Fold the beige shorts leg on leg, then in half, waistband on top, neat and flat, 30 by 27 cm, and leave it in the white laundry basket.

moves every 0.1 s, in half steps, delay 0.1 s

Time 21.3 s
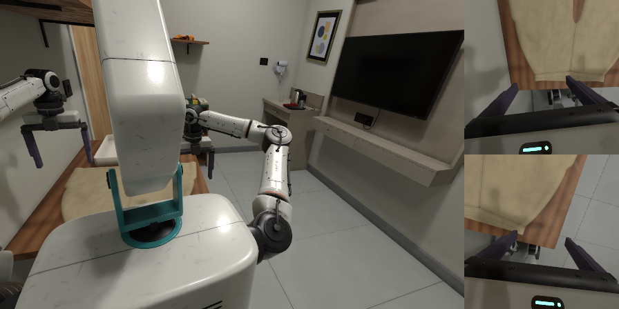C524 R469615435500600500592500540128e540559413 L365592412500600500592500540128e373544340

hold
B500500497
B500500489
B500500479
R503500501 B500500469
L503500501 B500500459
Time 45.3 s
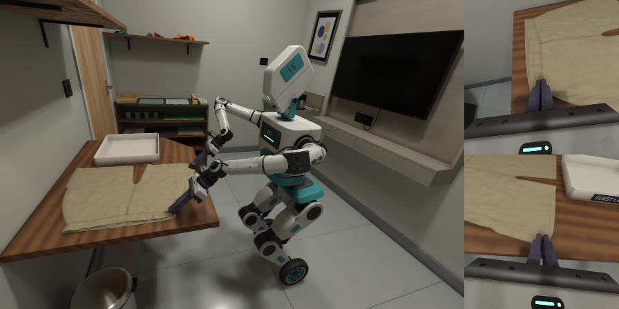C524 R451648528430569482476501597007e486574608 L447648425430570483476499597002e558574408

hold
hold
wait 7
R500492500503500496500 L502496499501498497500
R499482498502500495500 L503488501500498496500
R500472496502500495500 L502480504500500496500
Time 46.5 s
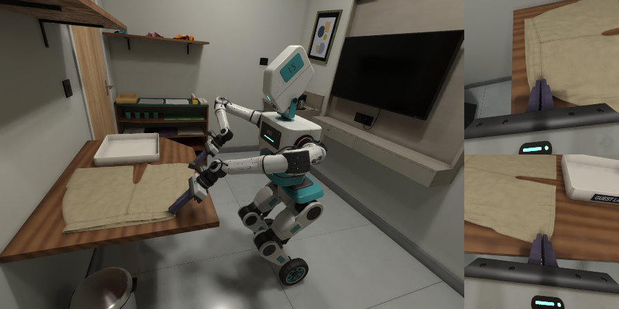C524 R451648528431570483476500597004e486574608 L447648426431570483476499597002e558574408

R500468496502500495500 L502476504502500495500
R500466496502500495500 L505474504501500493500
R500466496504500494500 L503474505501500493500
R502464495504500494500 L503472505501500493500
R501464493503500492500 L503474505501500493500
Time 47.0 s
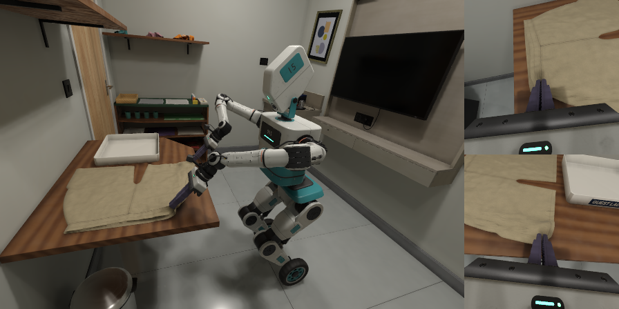C524 R451639526435574484476500597004e488568609 L447641427435574484476500597002e558570410

R500466496501500493500 L503474505502500495500e498478510
R500470496502500495500 L503476505502500495500e499482507
R500472496503500496500 L503478505502500495500e498488505
R500478496503500496500 L505484504502500495500
R501488497
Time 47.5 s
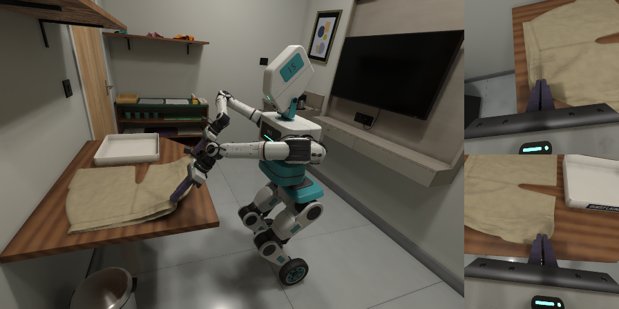C524 R451630525440578485476499597004e489563608 L448635428440578485476500597002e557565411

hold
L500500500
hold
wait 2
R511496503499500498500 L510498502
R522494507501500497500 L521496505501498497500
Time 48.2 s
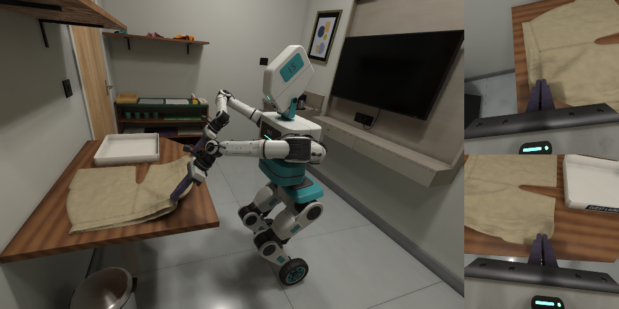C524 R452629524440579486476499597004e489563608 L449634428440579485476500597002e557565412

R527492509501500497500 L528494506
R530492510501500497500 L529494508500500496500
R531490509500500496500 L531496509502500495500
R533488508502500495500 L532492510502500495500
R537488510502500495500 L536492509502500495500
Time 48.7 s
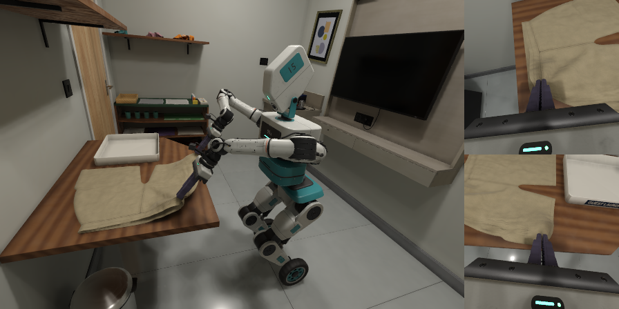C524 R459627526443581486476500597004e491561610 L456632430443581485475500597002e561563410

R537488510502500495500e510484506 L537492510
R538486512e512482505 L539492510500500496500
R539484511502500495500 L539492511502500495500e522486495
R539482511 L540490513502500495500
R539482511502500495500 L542490512502500495500
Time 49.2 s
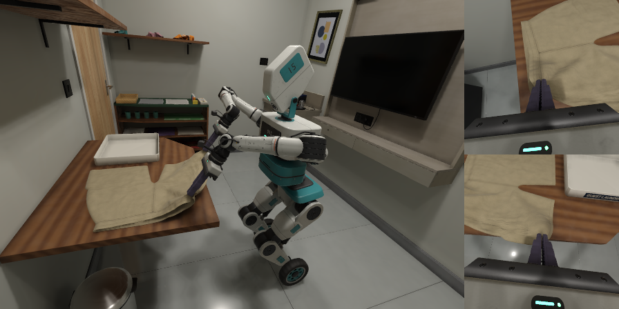C524 R469623529446583486476500597004e493557612 L466630433446583486475500597002e568561407

R539482511502500495500 L541490510502500495500
R539482511501502493500 L541490510501500493500
R539482511501500493500 L540490513503500492500
R539480511504500494500 L538490512503500492500
R537480510504500494500 L538488512501500493500e520490499
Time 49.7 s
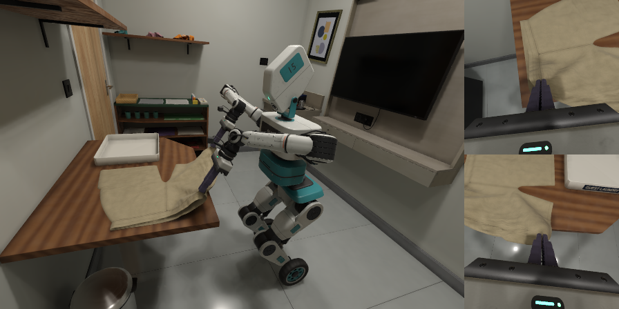C524 R480618532451586487476501597004e496554614 L477627436451586488475500597002e574559405

R534480510501500493500 L537488510501500493500e521486501
R532482510501500493500 L535488511501500493500
R530482510504500494500 L534490510502500495500
R529482508504500494500e511484503 L531492509502500495500
R526482507502500495500e513484504 L529490508502500495500
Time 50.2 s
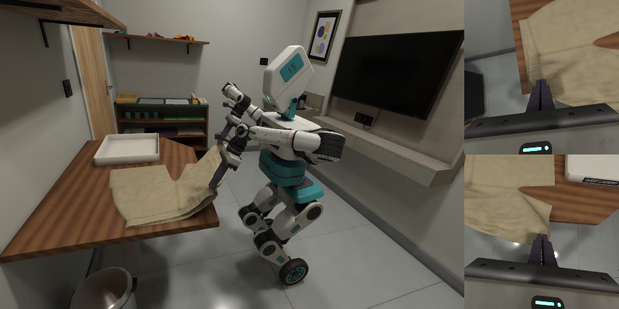C524 R490612535456589489476500597004e499551614 L487624439456589489476500597002e579557405

R522484509 L524490508502500495500
R520486508501500497500 L522494507502500495500
R513492503501500497500 L513496504
R504498500
hold
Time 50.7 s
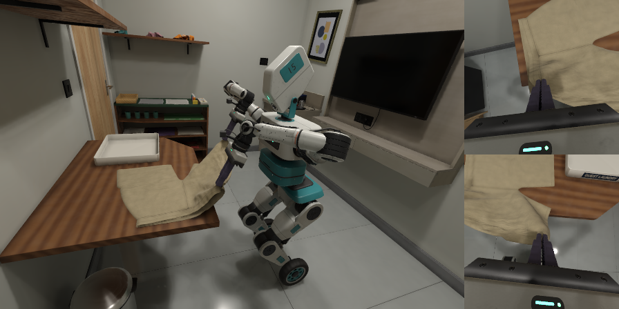C524 R495608536459591490476500597004e501548615 L494622441459591490476500597002e582557404

hold
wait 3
R485486497501498497500 L493494495501498497500
R471474492502498495500 L485486492502498495500
R463468490503498492500 L478484493501498493500
R458466488503496492500 L477482494501496493500
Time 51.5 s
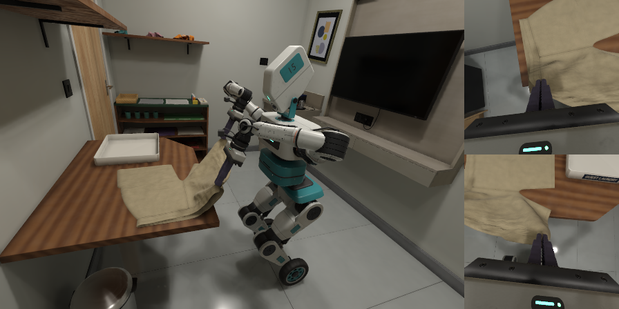C524 R492606536462592490476500597004e501549615 L492621440461592490475500597002e581556405

R452464486503496492500 L475480490503496492500
R449462483503496492500 L472482489503496492500
R444462482503496492500e493494477 L470482489503496492500
R442464483503496492500e493492472 L468482490502496490500
R439468482503496492500e491496464 L470484489503496489500
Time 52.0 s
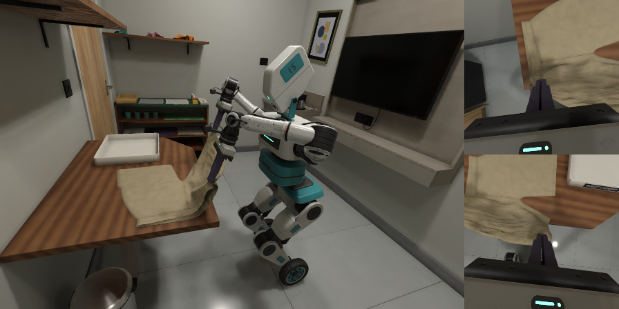C524 R479596531471595491472500596004e498549611 L484616437469595491471500596002e572553409

R436472481504498491500e489498456 L467486488503498489500
R435472479504500491500e489496452 L467486488502500490500
R434474480503500492500e489496447 L467486488502500490500
R436478481503500492500e492498444 L470488489503500492500
R439480482503500492500 L470490489503500492500
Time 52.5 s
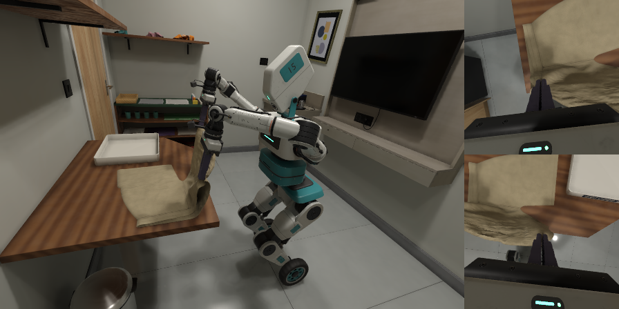C524 R461587526481598494470500595004e495548598 L475612434480598493470500595002e560552416

R442482483504500494500 L472492489503500492500
R444484483502500495500 L473494491503500492500
R450488485502500495500 L476496492501498493500
R458492488503502496500 L480496492502498495500
R476496492502502499500 L488496495501500497500
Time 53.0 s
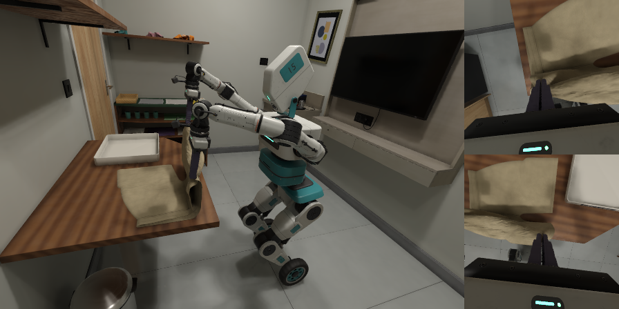C524 R446583522489599496470501595004e493549579 L468610432488599496470500595002e549555424

hold
hold
hold
R500498500
hold
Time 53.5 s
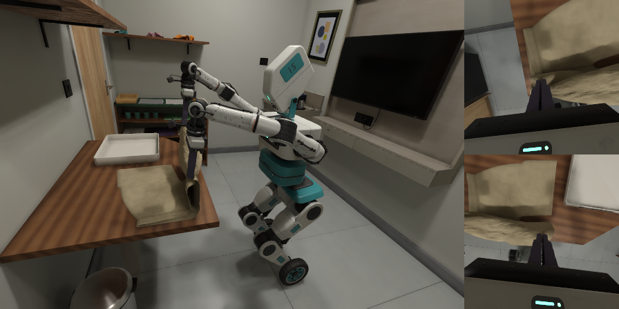C524 R442583521490599497471500596004e494549574 L466609431489599497470500595002e547555426

hold
hold
hold
hold
hold
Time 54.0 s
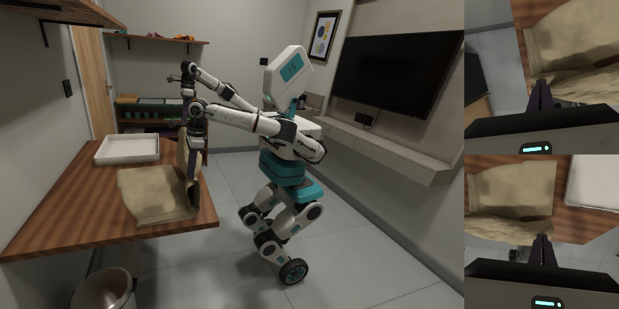C524 R443583521490599497471500596004e494549574 L466609431489599497470500595002e547555426

hold
hold
hold
hold
hold
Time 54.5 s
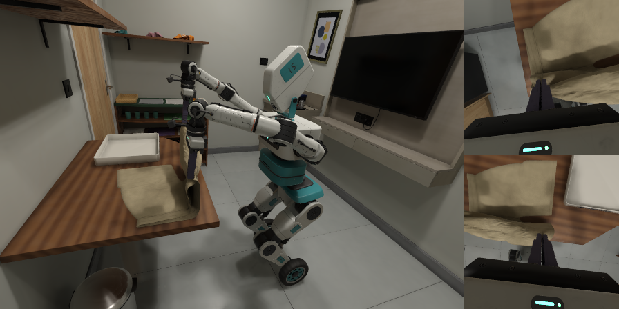C524 R443583521490599497471500596004e494549574 L466609431489599497470500595002e547555426

hold
hold
hold
hold
hold
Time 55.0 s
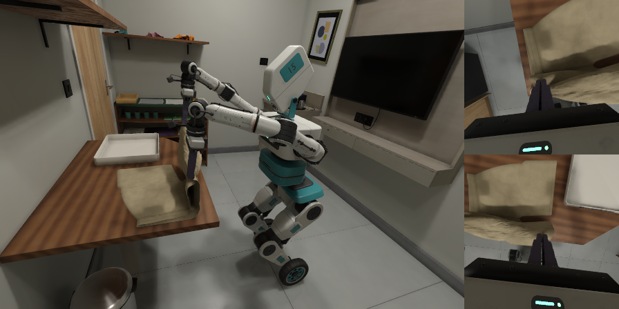C524 R443583521490599497471500596004e494549574 L466609431489599497470500595002e547555426

hold
hold
hold
hold
hold
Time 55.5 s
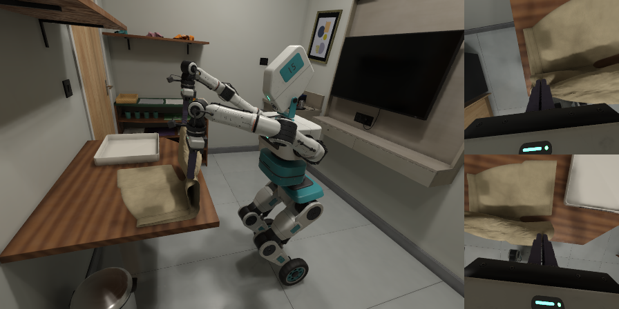C524 R442583521490599497471500596004e494549574 L466609431489599497470500595002e547555426

hold
hold
R501500502 L501500502
R502500504 L504500503 B501500500
R505500504 L504500503 B502500501
R505500502 L505500502 B503500501
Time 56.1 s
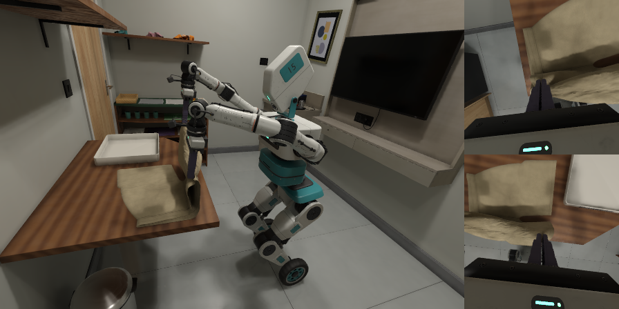C524 R443583521490599497471500596004e494549574 L466609432489599497470500595002e547555426

R507498501 L506500504 B504500502
R509498504 L506498504 B505500502
R509500509 L507498505 B506500502
R510500511499500498500 L509500509 B506500502
R513500509 L510500511499502498500e507490501 B507500502
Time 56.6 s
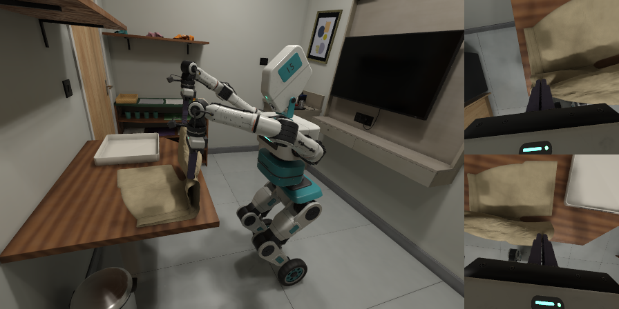C524 R442583521490599497470500595004e491549576 L467609431489599497469500595002e547555424

R516500510 L512500510 B508500503
R515500512500502500500 L512500510 B508500503
R515500512 L513500509502500499500 B509500504
R520498512 L515498512 B510500504
R519498515 L515500512500502500500 B511500504
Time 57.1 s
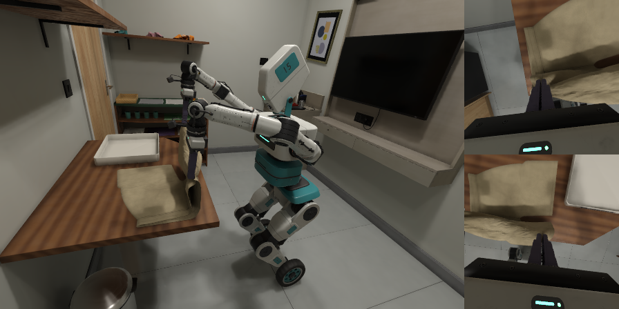C524 R443583520490599496470500595004e486548580 L467609431490599497469500595002e547553421

R520500517502502499500 L516500514 B511500504
R522500518 L517500516500502500500 B512500504
R522500518 L517500516 B512500504
R522500518499502498500 L517500516502502499500 B513500505
R525500519 L518498518 B514500505
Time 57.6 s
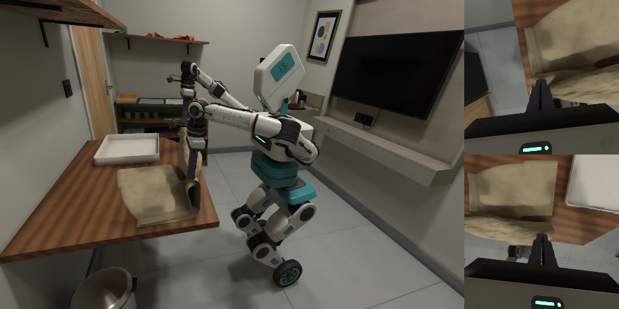C524 R443583521490599497469500595004e479548583 L467609431490599496469500595002e546552415

R525500519500502500500 L518498518 B514500505
R524500521e508494529 L519500520500502500500e515490499 B514500506
R527498522 L522500520 B515500506
R529498521500502500500 L522500518500502500500 B515500506
R527500522 L521500519 B516500505
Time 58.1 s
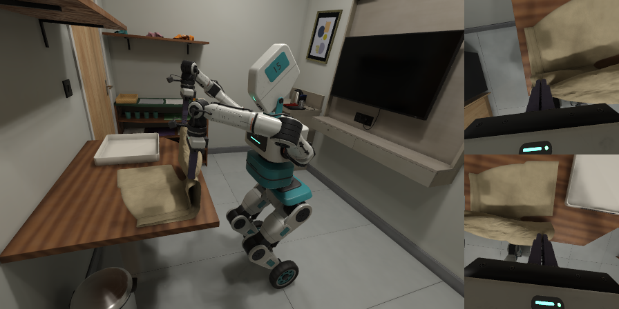C524 R442582520490599496469500595004e472547586 L467609431489599497469500595002e545550410

R528500524502502499500 L520498521499502498500 B516500506
R529500526502502499500 L521500523499504498500 B516501506
R531500525500502500500 L523500522 B516501506
R530498523499502498500 L524498521502502499500 B517500506
R529500526501504497500 L523500522502502499500 B517500506
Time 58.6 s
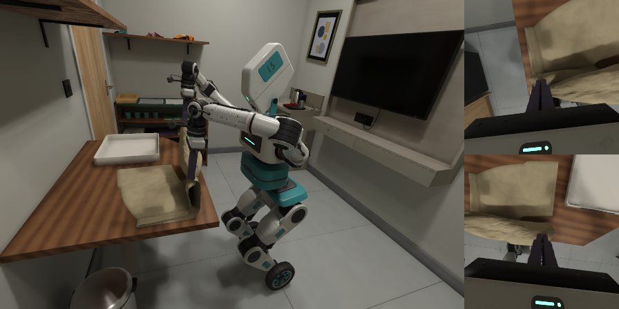C524 R443583520490599496469500595004e464548589 L467609430490599496469500595002e543549405

R529500526 L521502523500502500500e513490500 B517500506
R531498525500502500500 L523500524500502500500 B517500507
R532498527500502500500 L523498524 B517500507
R531500525500502500500e512498528 L523500522500502500500 B517500506
R531500525500502500500 L523500522500504500500 B517500506
